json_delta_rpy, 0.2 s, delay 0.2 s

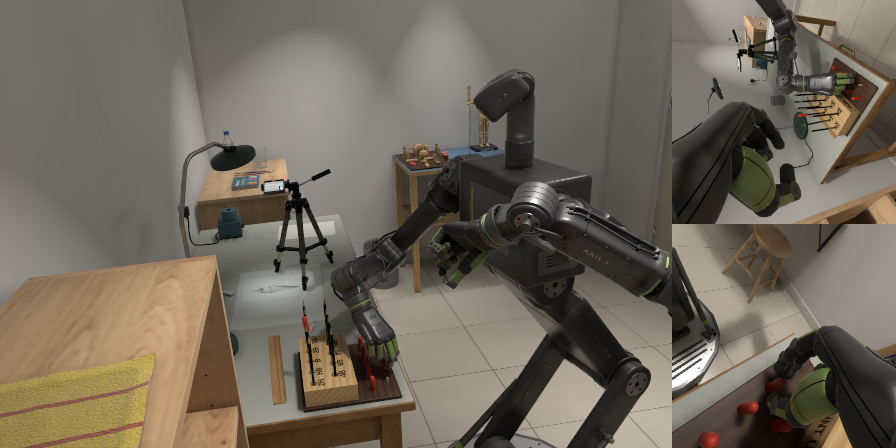R 372 -44 46, -1 -2 -100, -30 95 -2, 25, tips 15 27 124, 24 67 125, 7 67 125, -10 40 66, -22 39 60. L 373 263 401, 65 -18 -74, 28 96 2, 10, tips 18 -29 106, 18 -64 108, 7 -44 74, -10 -40 66, -21 -39 60. Base. Camera 788 1033 837, -27 -90 -34, -94 32 -8

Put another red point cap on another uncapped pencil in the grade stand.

{"right": {"grip": 0.12, "thumb": {"thumb_x": 0.1, "thumb_y": 2.4, "thumb_z": 0.0}, "index": {"index_x": 0.0, "index_y": -2.8, "index_z": 0.1}, "middle": {"middle_x": 0.0, "middle_y": -3.6, "middle_z": 0.1}}}
